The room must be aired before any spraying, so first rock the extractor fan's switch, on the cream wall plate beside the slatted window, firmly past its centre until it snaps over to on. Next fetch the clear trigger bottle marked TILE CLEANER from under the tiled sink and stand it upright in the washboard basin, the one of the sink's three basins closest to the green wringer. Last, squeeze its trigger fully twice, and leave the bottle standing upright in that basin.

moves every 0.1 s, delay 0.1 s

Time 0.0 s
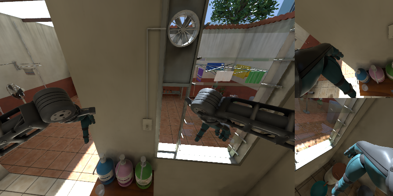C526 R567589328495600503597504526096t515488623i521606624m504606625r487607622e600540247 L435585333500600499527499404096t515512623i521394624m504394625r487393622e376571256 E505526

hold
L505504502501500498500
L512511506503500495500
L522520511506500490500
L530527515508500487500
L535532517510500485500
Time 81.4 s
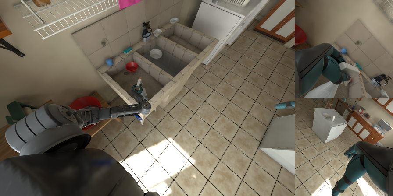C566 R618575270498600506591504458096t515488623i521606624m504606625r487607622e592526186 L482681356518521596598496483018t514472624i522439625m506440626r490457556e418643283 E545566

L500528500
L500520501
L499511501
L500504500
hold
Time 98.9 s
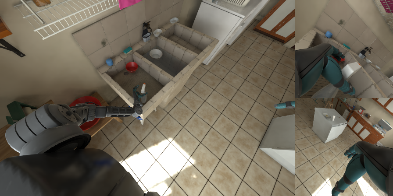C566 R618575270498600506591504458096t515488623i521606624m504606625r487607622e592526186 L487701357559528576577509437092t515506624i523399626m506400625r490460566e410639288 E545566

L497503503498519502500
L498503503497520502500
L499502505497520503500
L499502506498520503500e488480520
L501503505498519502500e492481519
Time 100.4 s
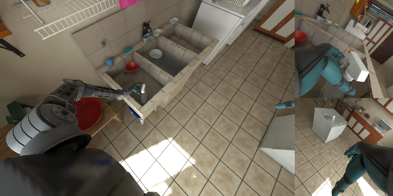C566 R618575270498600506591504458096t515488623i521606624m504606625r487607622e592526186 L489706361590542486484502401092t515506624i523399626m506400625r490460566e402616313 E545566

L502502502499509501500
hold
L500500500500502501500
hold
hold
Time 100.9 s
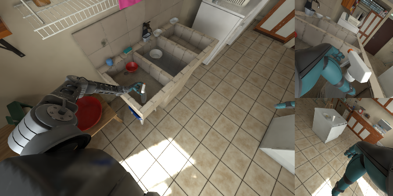C566 R618575270498600506591504458096t515488623i521606624m504606625r487607622e592526186 L489706361587542476473501404092t515506624i523399626m506400625r490460566e404615315 E545566

hold
hold
hold
hold
hold
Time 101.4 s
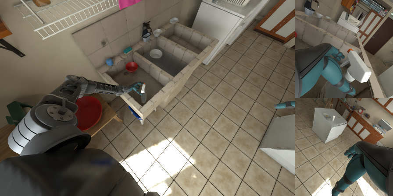C566 R618575270498600506591504458096t515488623i521606624m504606625r487607622e592526186 L489706361587543476473501404092t515506624i523399626m506400625r490460566e404615315 E545566

hold
hold
hold
hold
hold
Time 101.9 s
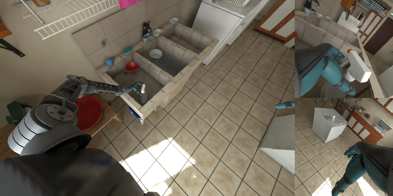C566 R618575270498600506591504458096t515488623i521606624m504606625r487607622e592526186 L489706361587543476473501404092t515506624i523399626m506400625r490460566e404615315 E545566

hold
hold
Lt500499500m500501500
L501500499500499500500t500496501i500501500m500502500
L502499497499497500500t500486502i500505501m500507500r500500498
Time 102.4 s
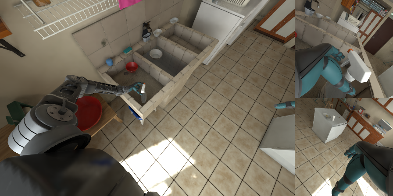C566 R618575270498600506591504458096t515488623i521606624m504606625r487607622e592526186 L489706361587543476473501404091t515506624i523400626m506400625r490460566e404615315 E545566

L503499496499497500500t500496500i501504500m500505500r501500500
L503500496500497500500t500499499m500505500r500500501
L504500496500497499500t500502499i500501499m500503500
L503500496500497499500t500499499i500502499
L502499498i500503500
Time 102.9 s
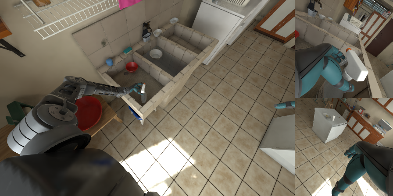C566 R618575270498600506591504458096t515488623i521606624m504606625r487607622e592526186 L491706360588542480478500402078t515499625i524404626m506407625r490460566e402615314 E545566

Lt500498500i500501500m500502500
L500500500t500499500i500503500m501500500
Lt500497500i500504500m501503500
Lt500497500i500501500m500502500
Lt500488500i500504500m500506499r500500498
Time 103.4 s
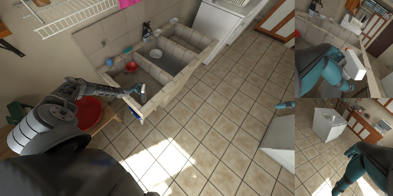C566 R618575270498600506591504458096t515488623i521606624m504606625r487607622e592526186 L491706359589542481479500402071t515496624i524410625m507410625r490460566e402616313 E545566

Lt499500500i500502500m500501500r501500500
Lt499500500i500504500
Lt500503500m500502501r500500501
L500500499t500497500i500504500m500501500
L500500498t501491500m500504500r500500499
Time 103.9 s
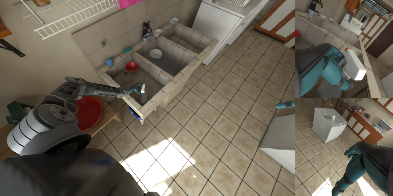C566 R618575270498600506591504458096t515488623i521606624m504606625r487607622e592526186 L491706359589542481479500402065t515493624i524414625m507412625r490460566e402616313 E545566

Lt501480499i499508500m500510499r500500497
L499501497t502472495i499513499m499515497
Lt502467491i499517498m499519496r500500497
L500499499t501473492m500514497r500500497
L500499500t500475492i499520496m500516497r500500497
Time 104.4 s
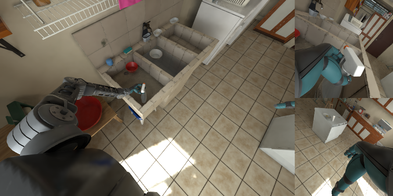C566 R618575270498600506591504458096t515488623i521606624m504606625r487607622e592526186 L491706358589542481479500402040t517477623i523421625m506421624r490460563e402616313 E545566

L500499499t500479495i499518497m500515498r500500497
L500499498500500500500t501476493m500515497r500499497
L499499498t501474492i499514497m500513497
Lt501470490i499515497m500513497r500499498
L500500498t502466488i498517496m500515496r500499498
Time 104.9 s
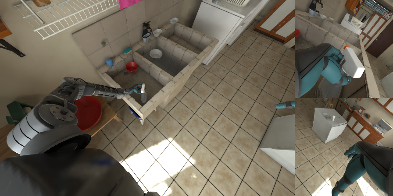C566 R618575270498600506591504458096t515488623i521606624m504606625r487607622e592526186 L491706358589542481479500402039t515479624i524425625m506424624r490459558e401615313 E545566

L500500498t502465488
Lm500516496r500499499
L499500499t502469490i499516497m500514497
Lt501476493i499512498m500510498r500499499
hold
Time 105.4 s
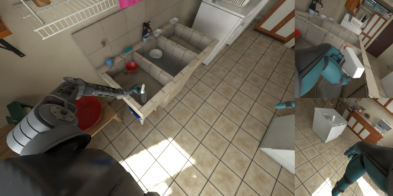C566 R618575270498600506591504458096t515488623i521606624m504606625r487607622e592526186 L491706357589542481479500402039t515479624i524425625m506423625r490457556e400615313 E545566

hold
hold
hold
L500501499
hold
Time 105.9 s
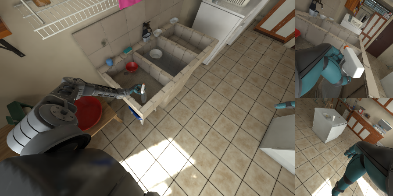C566 R618575270498600506591504458096t515488623i521606624m504606625r487607622e592526186 L491706357589542481479500402040t515478624i523424625m506423625r490457555e401615313 E545566

L500501498
hold
Lt501474492i499513497m500512497
Lt502471491i499515497m500514497
Lt502467489i498517496m500516496
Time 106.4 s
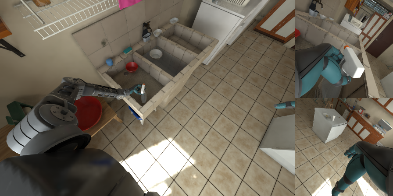C566 R618575270498600506591504458096t515488623i521606624m504606625r487607622e592526186 L491706357589542481479500402039t515478624i524424625m506423625r490457555e400615313 E545566

Lt502466488i498518496
hold
hold
hold
hold
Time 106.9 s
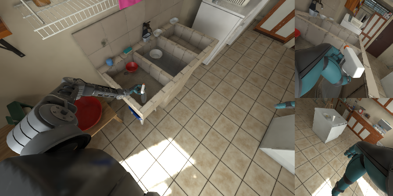C566 R618575270498600506591504458096t515488623i521606624m504606625r487607622e592526186 L491706357589542481479500402039t515478624i524425625m506423625r490457555e400615313 E545566

hold
L500501500
Lt502470490i498515497m500514497
L500501500t500478494i499511498m500510498
L500501501t500485497i499507499m500507499
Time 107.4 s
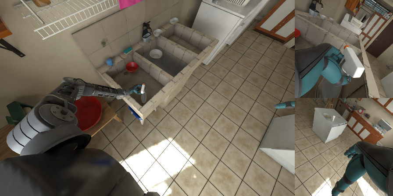C566 R618575270498600506591504458096t515488623i521606624m504606625r487607622e592526186 L491706357589542481479500402039t515478624i524424625m506423625r490457555e401615313 E545566

Lt500494499i500503500m500503500
L501501501t500501500i500499500m500499500
L501500501t500502500i500498500m500497500
L500500502m500500499
Lt499500500i499499500m499500500
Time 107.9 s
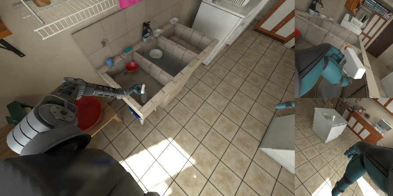C566 R618575270498600506591504458096t515488623i521606624m504606625r487607622e592526186 L491706358589542481479500402049t516483624i524421625m507418625r490457555e401616313 E545566

L500501501t499507500i499494500m500496500r500501503
L501501501t499508499i499492500m500495500r500503506
L501501501t499508499i499491500m500495500r500502507
L500500502t500505500i500496500m499496500r500501506
Lt500504500i500498500m499494500r500500504
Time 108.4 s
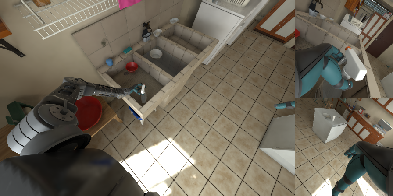C566 R618575270498600506591504458096t515488623i521606624m504606625r487607622e592526186 L491706359589542481479500402068t515493624i523411625m507408625r490459562e402616313 E545566

L500500502r500500503
Lt500504500i500497500m500496500
Lm500502500
Lm500504500
hold
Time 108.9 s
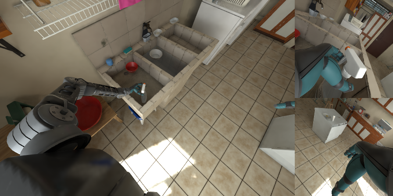C566 R618575270498600506591504458096t515488623i521606624m504606625r487607622e592526186 L491706359589542481479500402077t515499624i523408625m506405625r490459566e402616313 E545566

Lt500497500i500503500m500505500
Lt500492500m500502500
Lt501484500i500506500m500506500r500500498
Lt501476499i500510501m500511500r500500497
Lt501475497i499512500m500513499r500500497
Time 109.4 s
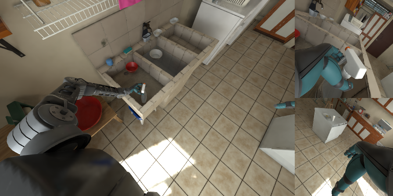C566 R618575270498600506591504458096t515488623i521606624m504606625r487607622e592526186 L491706359589542481479500402061t515487624i523413625m506410625r490459565e402616313 E545566

L500500498t501488499i500506500m500508499r500500497
Lt500492499i500509499m500509499r500500497
L500499499t499497499i500506499m500506499r500500497
Li500506499r500500497
L499499498t500490498i500506499m501505499r500499497
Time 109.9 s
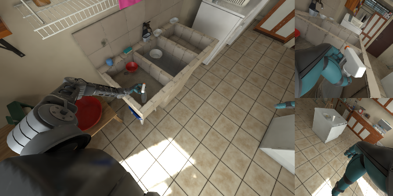C566 R618575270498600506591504458096t515488623i521606624m504606625r487607622e592526186 L491706359589542481479500402049t516482624i523419625m506417625r490459560e402616313 E545566

Lt501485498m501506500
L499500498t502474494i499511499m500511498r500499499
L500500498t503466489i499517497m500516496r500499499
L500499498i499518497m500515496
L500499498t503468489i499522496m500519496
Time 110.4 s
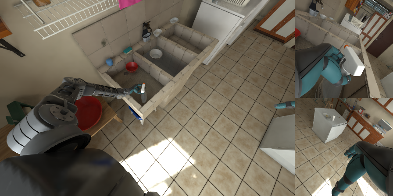C566 R618575270498600506591504458096t515488623i521606624m504606625r487607622e592526186 L491706357589542481479499402040t515476623i524421625m506421624r490458557e401616313 E545566

L500499498t503468489i498522496r500499499
L500499498i498521496
Lt504468489i498518497m499516496
Lt503475493i499514498m500511497
Lt503476493i499513498
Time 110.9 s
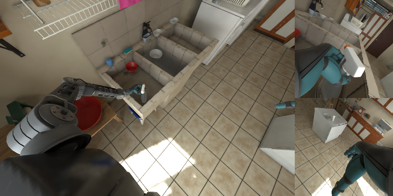C566 R618575270498600506591504458096t515488623i521606624m504606625r487607622e592526186 L491706357589542481479500402040t515477624i524423625m506422625r490457556e401615313 E545566

hold
hold
hold
Lt504472491i498516497m499513497
Lt504468489i498518496m499515496
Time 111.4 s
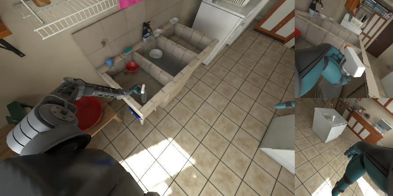C566 R618575270498600506591504458096t515488623i521606624m504606625r487607622e592526186 L491706357589542481479500402040t515478624i524423625m507422625r490457556e401615313 E545566

Lt505465487i498520496m499517495
hold
hold
Lt504468489i498517496m500515496
Lt503476493i498513498m500511498
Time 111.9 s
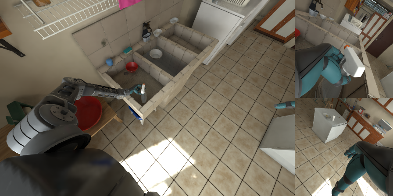C566 R618575270498600506591504458096t515488623i521606624m504606625r487607622e592526186 L491706357589542481479500402040t515477624i524423625m506422625r490457556e401616313 E545566

hold
hold
hold
hold
Lt504474492i499515497m500513497
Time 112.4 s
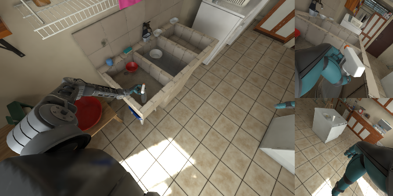C566 R618575270498600506591504458096t515488623i521606624m504606625r487607622e592526186 L491706357589542481479500402040t515478624i523423625m506422625r490457556e401616313 E545566

Lt504470490i499517496m500515496
Lt505467488i498519496m500516495
Lt505465487i498520496m500517495
Li498519496
hold
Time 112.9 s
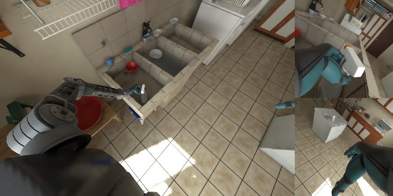C566 R618575270498600506591504458096t515488623i521606624m504606625r487607622e592526186 L491706357589542481479500402040t515478624i523423625m506422625r490457556e401616313 E545566

Lt505468489i498517497m499515496
Lt504472491i499515497m499513497
Lt502486497i499508499m500507499
L500500501t500499500i500501500m501500500
L500500502t500502500i500498500m501498500
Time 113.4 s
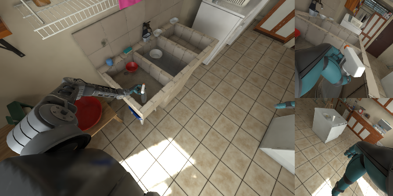C566 R618575270498600506591504458096t515488623i521606624m504606625r487607622e592526186 L491706357589542481479500402040t515478624i524423625m506422625r490457556e401616313 E545566

L501500502m500498500
L501500501t500498500i500499500
L500501501t500499500i500498500m500501500
L500501502t501506500i499495500m500497500r500502504
Li499495500m500497500r500503506
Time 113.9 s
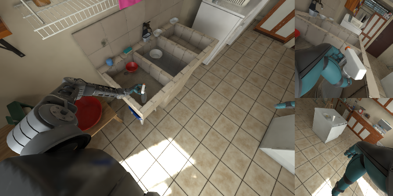C566 R618575270498600506591504458096t515488623i521606624m504606625r487607622e592526186 L491706358589542481479500402054t515485625i524418625m507415625r490457556e401616313 E545566

L501501501t501508500i499492500m499495500r500503507
L500501501t500505500i500496500r500501506
L500500502t500505500m499495500
Lt500502500i501502500
L500500502t500504500i500499500m500495500r500500501
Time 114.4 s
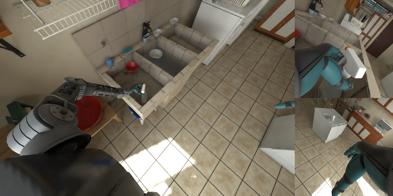C566 R618575270498600506591504458096t515488623i521606624m504606625r487607622e592526186 L491706359589542481479500402070t515494625i523410625m506407625r490460565e402616313 E545566

Li500498500m501500500
Lt500505500i500495500m500501500
hold
Lt500505500i500495500m500498500
Lm500498500
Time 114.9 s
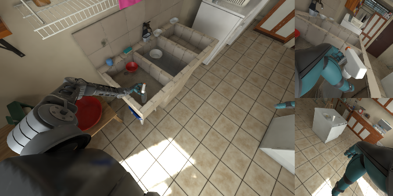C566 R618575270498600506591504458096t515488623i521606624m504606625r487607622e592526186 L491706359589542481479500402079t515500625i524406625m506405625r490460566e402616313 E545566

hold
hold
L497498500t500506500i500495500m500495500
L491495502
L482491504m500496500
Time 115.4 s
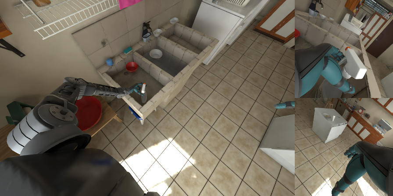C566 R618575270498600506591504458096t515488623i521606624m504606625r487607622e592526186 L491706359589542481479500402092t515507625i524399625m506400625r490460566e401615313 E545566

L474488506
L469484506
L468479507
L470474507
L474471506
